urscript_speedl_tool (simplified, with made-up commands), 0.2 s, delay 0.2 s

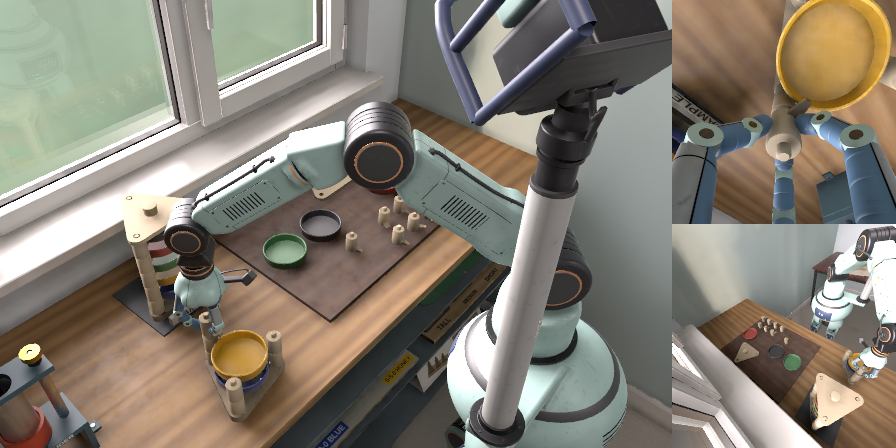R -236 894 716, -1 100 1, -36 0 -93, 23, tips 0 -20 146, 17 10 146, -17 10 146. Base. Camera 1041, 1 66 75, 100 -2 0

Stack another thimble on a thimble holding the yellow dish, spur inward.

speedl(in_tool([0.000, 0.000, 0.009, 0.00, 0.00, 0.00]), a=5)
rq_move(240)
set_thumb([0.000, 0.000, 0.000])
set_index([0.000, 0.000, 0.000])
set_middle([0.000, 0.000, 0.000])
set_base([0.000, 0.000, 0.00])
